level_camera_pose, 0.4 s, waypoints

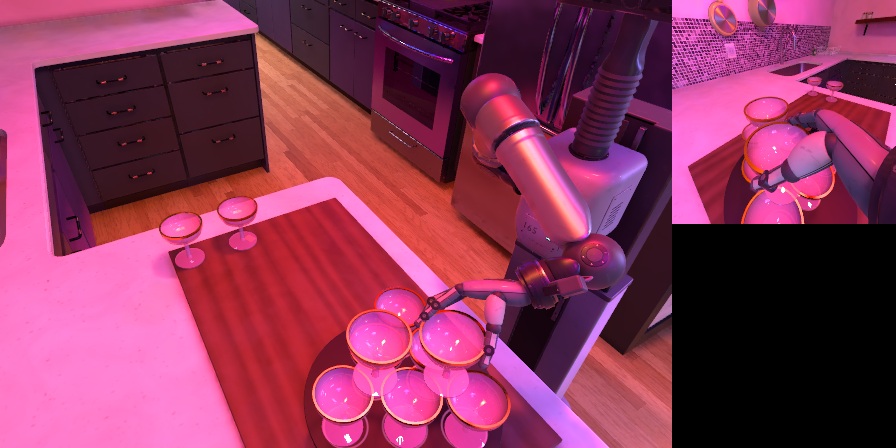R 155 499 367, -50 64 -58, -76 0 65, 79, tips 13 -6 104, 18 88 104, 2 84 106, -11 76 102. Base. Camera 1623, 0 63 77, 100 0 0
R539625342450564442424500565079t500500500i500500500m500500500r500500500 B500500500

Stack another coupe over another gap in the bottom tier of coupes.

R539625342450564442424500565081t500497499i500503499m500503500r500502500
